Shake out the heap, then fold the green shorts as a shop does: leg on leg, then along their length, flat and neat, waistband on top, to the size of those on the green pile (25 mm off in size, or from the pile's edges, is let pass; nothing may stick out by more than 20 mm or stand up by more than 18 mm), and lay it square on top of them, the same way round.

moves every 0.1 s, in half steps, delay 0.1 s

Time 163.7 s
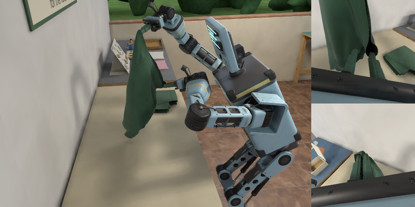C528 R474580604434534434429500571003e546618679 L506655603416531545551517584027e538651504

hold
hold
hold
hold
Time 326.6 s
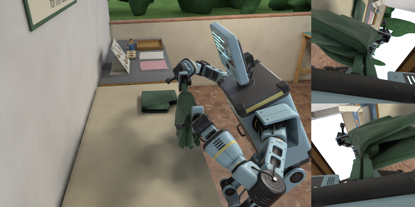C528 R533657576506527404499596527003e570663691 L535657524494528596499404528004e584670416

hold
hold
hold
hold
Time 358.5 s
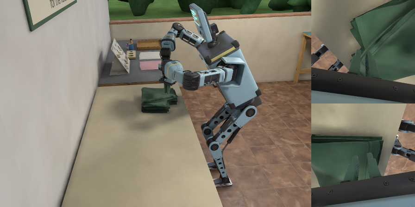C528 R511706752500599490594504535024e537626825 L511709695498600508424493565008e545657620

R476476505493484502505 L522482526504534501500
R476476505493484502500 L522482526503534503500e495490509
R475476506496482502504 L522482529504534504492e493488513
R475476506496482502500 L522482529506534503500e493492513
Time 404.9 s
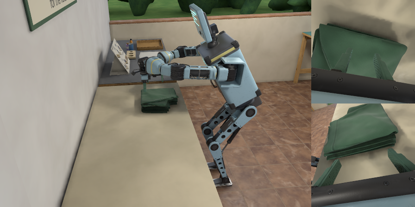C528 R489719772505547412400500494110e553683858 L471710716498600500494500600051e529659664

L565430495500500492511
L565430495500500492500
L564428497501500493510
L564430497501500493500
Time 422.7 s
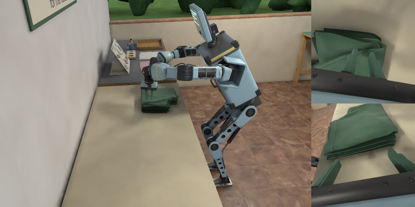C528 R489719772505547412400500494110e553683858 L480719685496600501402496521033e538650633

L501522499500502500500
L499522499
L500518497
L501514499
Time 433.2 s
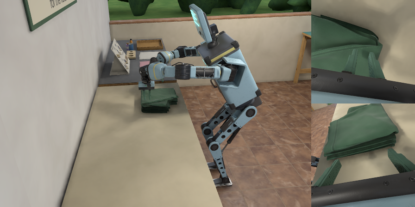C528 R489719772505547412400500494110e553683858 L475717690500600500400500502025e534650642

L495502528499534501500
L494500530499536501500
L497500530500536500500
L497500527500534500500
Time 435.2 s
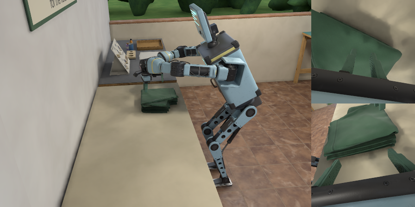C528 R489719772505547412400500494110e553683858 L470716722494600500478499598031e529655668

L497500530499534501500e500498533
L497500530499536501500
L495498531499536501500
L497502527499532501500
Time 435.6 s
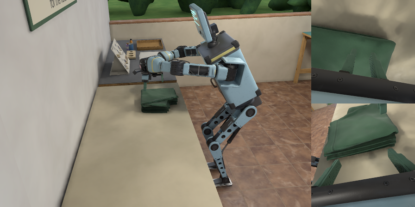C528 R489719772505547412400500494110e553683857 L469716729492600501508500600031e529656676

L498510517499518501500
L497518506500506500500
L499522501
L499524501
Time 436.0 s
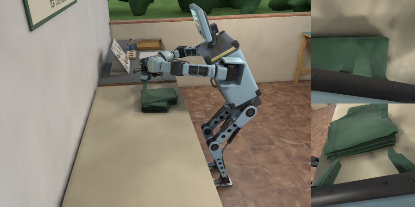C528 R489719772505547412400500494110e553683857 L469718732492600501520500598031e529658679

L499522501
L499522501
L499520501
L499516501500500500503
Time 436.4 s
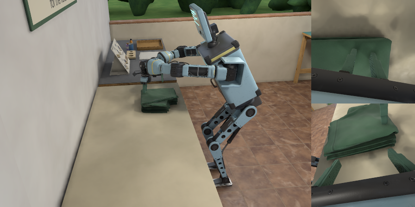C528 R489719772505547412400500494110e553683857 L469723733492600501520500598031e529661680

L499514499500500500503
L499516499
L500518500500500500497
L500518500
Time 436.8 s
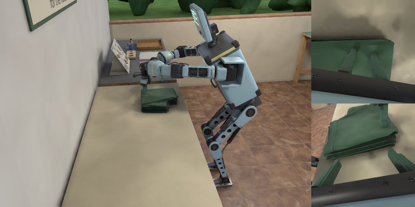C528 R489719772505547412400500494110e553683857 L468726733492600501520500598034e529663680

hold
L499516499
hold
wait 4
L499492499
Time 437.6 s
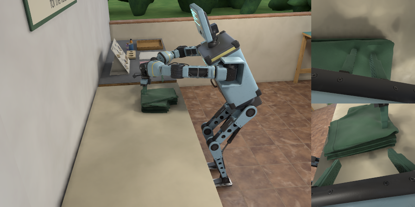C528 R490719772505547412400500494110e553683857 L468726733492600502520500598031e529663680

L500468497500500500507
L505446494e501460479
L517432488500498500512e500448470
L536426479498496496500
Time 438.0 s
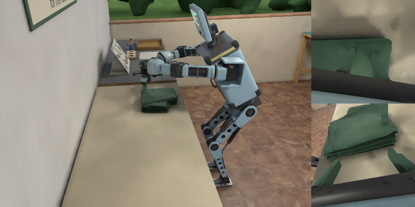C528 R489719772505547412400500494110e553683858 L469720732492600502520500598038e529659678

L552426474498492493510
L557426471500490492500
L560428471500490492511
L563424471498490490500e515450451
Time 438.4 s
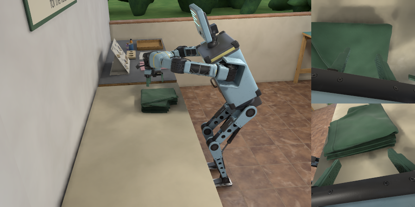C528 R489719772505547412400500494110e553683858 L479704727496600501515500599058e530648667

L561424473498490490510e518450457
L560426474500490489500e520458458
L560428474500490489510e521458463
L559424473498490490500e523460464
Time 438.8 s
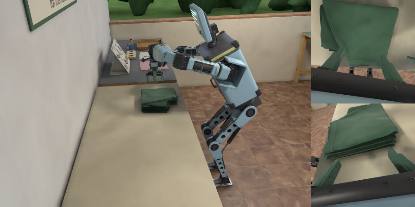C528 R489719772505547412400500494110e553683858 L493687721502600501508499600080e534638656

L561424473500490492510e522464465
L561426473498490490500e524464468
L559426473500490489510e526464472
L559426473500490489500
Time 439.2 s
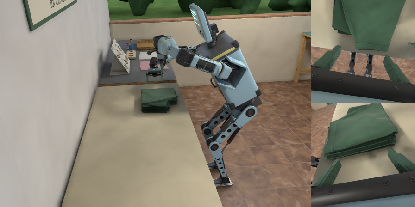C528 R489719772505547412400500494110e553683858 L506671715508600500500500600100e539629649

L556430476500492492500
L535456486500494494500
L513486495
L500500500
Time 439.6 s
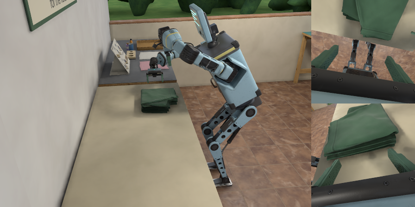C528 R490719772505547412400500494110e553683858 L517657710514599501494500600110e544623643

hold
hold
hold
R506468508510506493500
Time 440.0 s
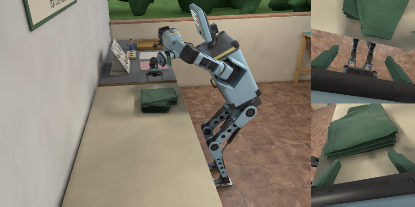C528 R489719772505547412400500494110e553683858 L517657710514599501494500600110e544623643

R513436518519510485500
R516420521524512484500e509436520
R516426521525514482500
R516438512524516484500
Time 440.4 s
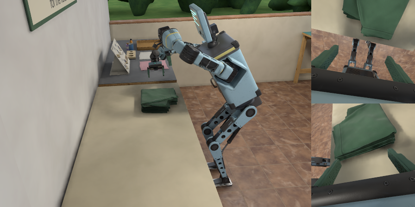C528 R492705775504559419401511503110e555674861 L517657710515599501494500600110e544623644

R516448504524520487500
R516452501522522488500
R518454501522522488500
R518454501521522487500
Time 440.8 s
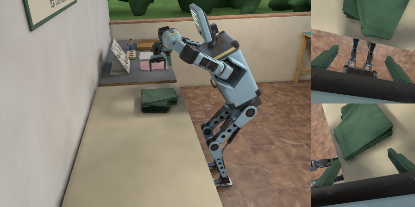C528 R496694776499572430404519521110e556664863 L517657710515599501494500600110e544623644

R518452501521522487500
R518454501522520488500e490458490
R520454499522520488500e490452485
R518452501522522488500
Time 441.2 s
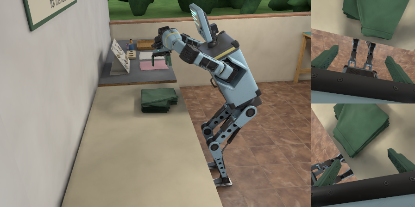C528 R500683777496583444411523540110e556656862 L517657710514599501494500600110e544623644

R520452502522522488500
R520452502522522488500
R520452499522522485500
R520452499522522485500
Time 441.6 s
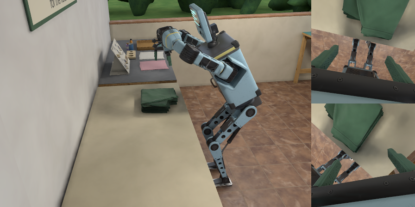C528 R505673777496591459422522558110e553647858 L517657710515599501494500600110e544623643

R520452502522520488500
R521452504522520488500
R520454502519520488500e493450469
R511472500513512493500e497468480
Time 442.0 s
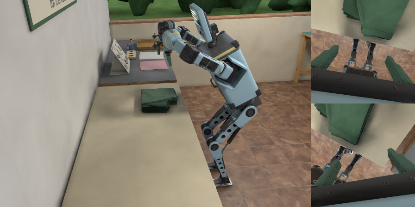C528 R509662777500597476435518574110e550638852 L517657710515599501494500600110e544623643

hold
R500500500
R500500500500500500500
hold
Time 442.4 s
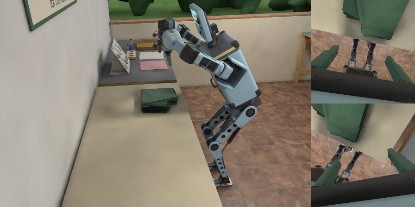C528 R510660777501598479438517576110e549634849 L517657710515599501494500600110e544623643

R500500500
hold
hold
hold
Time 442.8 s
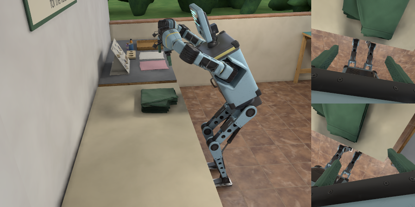C528 R510660777501598479438517577110e549633849 L517657710514599501494500600110e544623643

hold
hold
hold
hold
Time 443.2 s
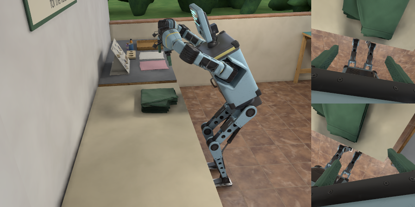C528 R510660777501598479438517577110e549634849 L517657710514599501494500600110e544623643

done
